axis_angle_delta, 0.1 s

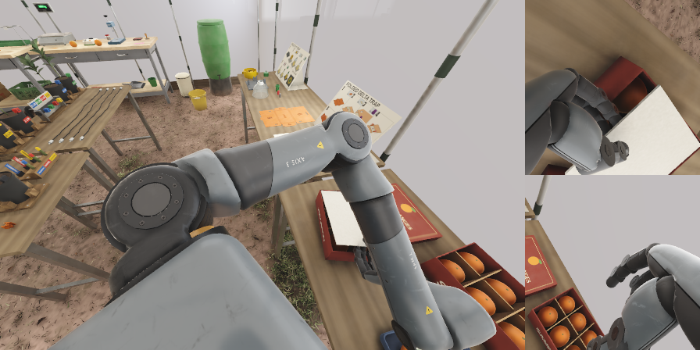R 524 -242 469, 0 0 -100, 100 -1 0, 43, tips 17 6 124, 27 86 125, 6 44 75, -13 40 67. L 453 3 122, 69 69 -21, 28 2 96, 17, tips 17 -30 123, 25 -63 125, 6 -63 123, -14 -63 121. Base. Head 48 48. Camera 103 59 642, 45 50 -74, 74 -67 0

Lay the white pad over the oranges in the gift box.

right position: 0.0 -0.1 0.0; gripper: 4.3; thumb: 0.0 0.0 0.0; index: 0.0 0.0 0.0; middle: 0.0 0.0 0.0; ring: 0.0 0.0 0.0
left position: -2.2 -2.2 1.5; rotation: 0.96 0.05 -0.28 0.3; gripper: 2.1; thumb: 0.0 0.0 0.0; index: 0.0 0.0 0.0; middle: 0.0 -0.9 0.3; ring: 0.0 -0.2 0.0
base: 0.0 0.0 0.0
